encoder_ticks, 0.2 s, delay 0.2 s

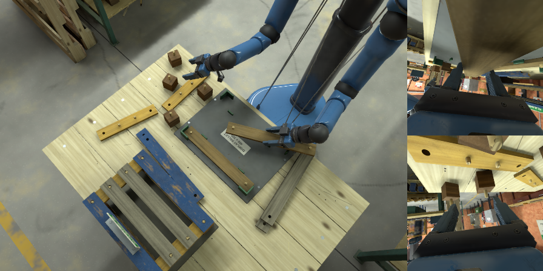R joints -9 15 99 -44 -86 55, 614 -290 128, 46 -63 -62, 81 58 1, 81. L joints 16 3 109 45 -89 -60, 533 179 89, 46 -61 -65, 80 60 0, 53. Torso joints 708. Base. Camera 1069 422 1328, -23 -31 -92, -80 60 0
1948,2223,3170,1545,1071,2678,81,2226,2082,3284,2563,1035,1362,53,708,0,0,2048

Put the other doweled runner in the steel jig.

2064,2398,2858,1452,924,2974,81,2131,2119,3234,2595,978,1289,43,708,0,0,2048
